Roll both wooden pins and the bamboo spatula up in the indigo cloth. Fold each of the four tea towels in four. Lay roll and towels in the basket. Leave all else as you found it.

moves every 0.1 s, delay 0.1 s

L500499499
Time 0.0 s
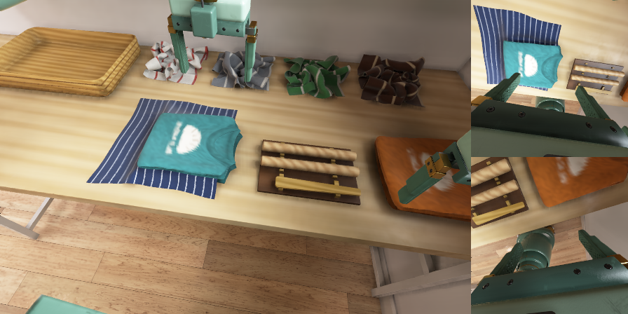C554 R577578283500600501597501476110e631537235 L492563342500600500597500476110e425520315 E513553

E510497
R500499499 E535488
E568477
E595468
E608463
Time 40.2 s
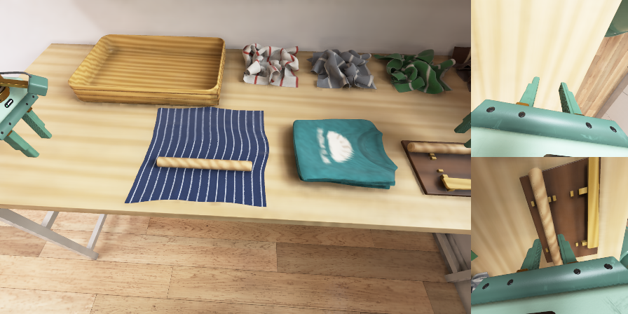C555 R631601330500600500493500400033e628540257 L398596326499600500493500400040e367547260 E503554

hold
hold
R500499500
R501500500
R500505500
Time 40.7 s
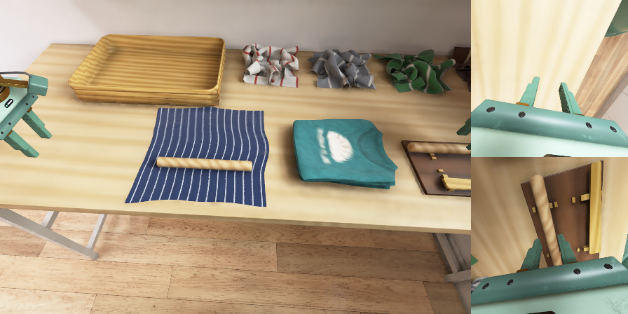C555 R633602330500600500493500400033e628541257 L398596326499600500493500400040e367547260 E503554

R499510499
R500511499
R500510499
R500508500
R500507500
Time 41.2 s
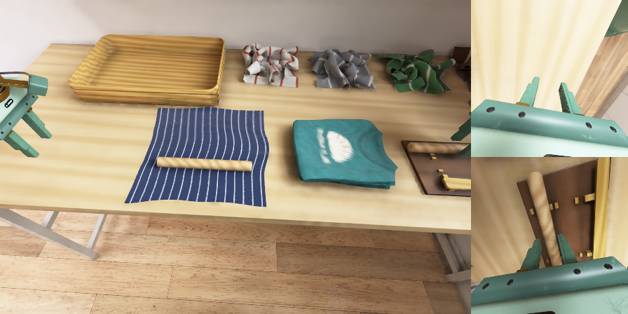C555 R633608330500600500492500400033e628543258 L398596326499600500493500400040e367547260 E503554

R500506499
R500504499
R500502500
hold
hold
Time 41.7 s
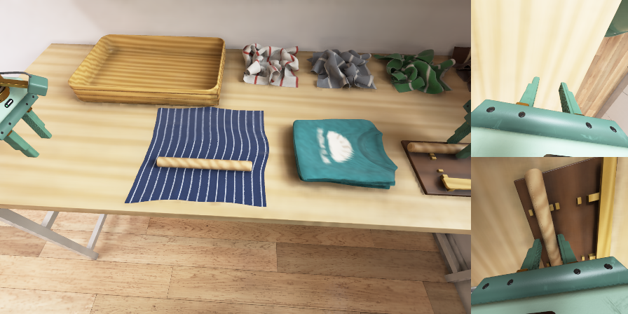C555 R633610330500600500493500400033e627544258 L398596326499600500493500400040e367547260 E503554

R500499499
R500499499500500500495
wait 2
R500500500500500500495
hold
R500500499500500500495
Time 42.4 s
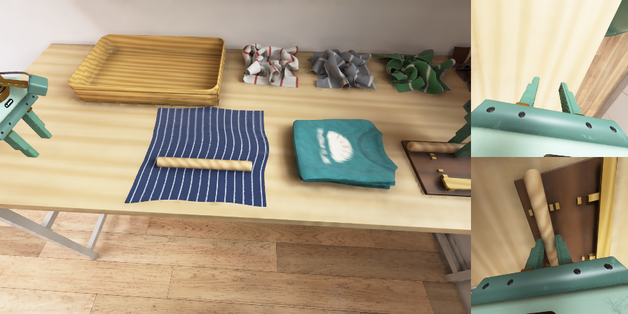C555 R633610330500600500493500400023e627544258 L398596326499600500493500400040e367547260 E503554

hold
hold
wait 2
R499493499
R499487499
R499484500
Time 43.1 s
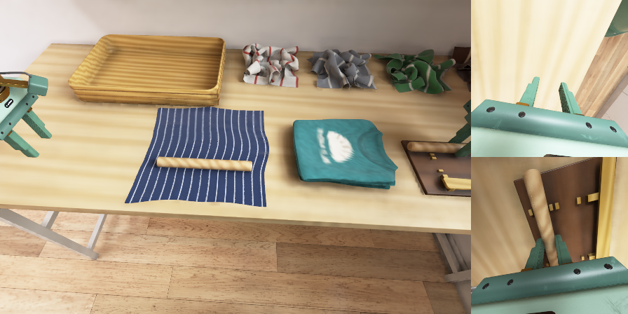C555 R633609330500600500493500400023e627544258 L398596326499600500493500400040e367547260 E503554

R499485499
R498486499
R497487499
R492486499
R486486499
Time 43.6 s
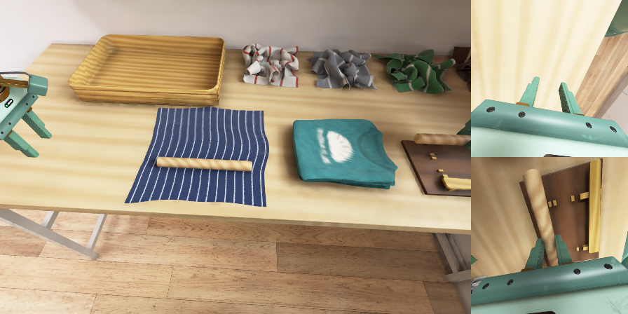C555 R632602330500600500493500400023e628541257 L398596326499600500493500400040e367547260 E503554

R477487499
R469488499
R465491499
R464494499
R463497499
